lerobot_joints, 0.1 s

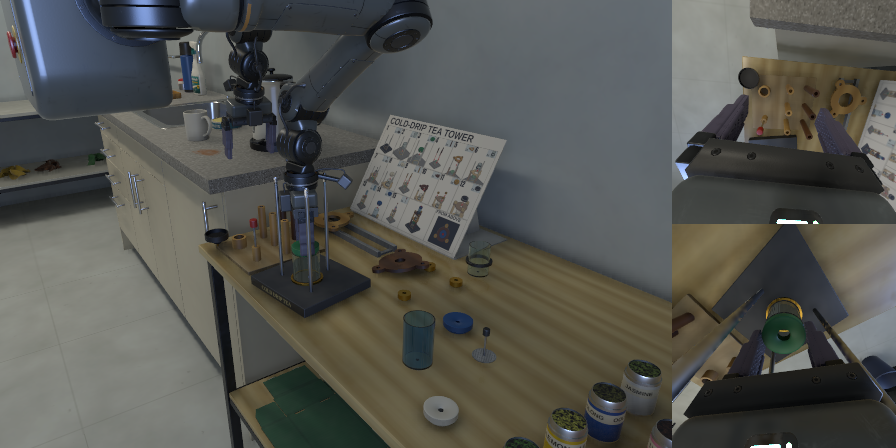R joints 87 7 -124 105 -57 -11 28, 342 -27 867, 0 -1 -100, -37 -93 0, 57. L joints 114 36 -131 130 -70 -3 82, 355 248 1008, 1 21 -98, 100 -9 -1, 94. Torso joints 499. Base. Camera -133 -895 1312, 50 78 -38, 84 -55 -2
{"right_j1.pos": 87.5, "right_j2.pos": 6.7, "right_j3.pos": -124.1, "right_j4.pos": 104.9, "right_j5.pos": -57.4, "right_j6.pos": -11.0, "right_j7.pos": 27.8, "right_grip.pos": 61, "left_j1.pos": 113.9, "left_j2.pos": 36.2, "left_j3.pos": -130.9, "left_j4.pos": 129.8, "left_j5.pos": -69.8, "left_j6.pos": -2.5, "left_j7.pos": 81.5, "left_grip.pos": 100, "t1.pos": 499.4, "forward.pos": 0.0, "left.pos": 0.0, "turn_left.pos": 0.0}

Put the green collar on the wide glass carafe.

{"right_j1.pos": 87.0, "right_j2.pos": 6.6, "right_j3.pos": -124.4, "right_j4.pos": 104.4, "right_j5.pos": -57.0, "right_j6.pos": -11.3, "right_j7.pos": 27.5, "right_grip.pos": 55, "left_j1.pos": 113.9, "left_j2.pos": 36.1, "left_j3.pos": -130.9, "left_j4.pos": 129.8, "left_j5.pos": -69.8, "left_j6.pos": -2.5, "left_j7.pos": 81.5, "left_grip.pos": 100, "t1.pos": 499.4, "forward.pos": -0.1, "left.pos": -0.2, "turn_left.pos": 0.0}
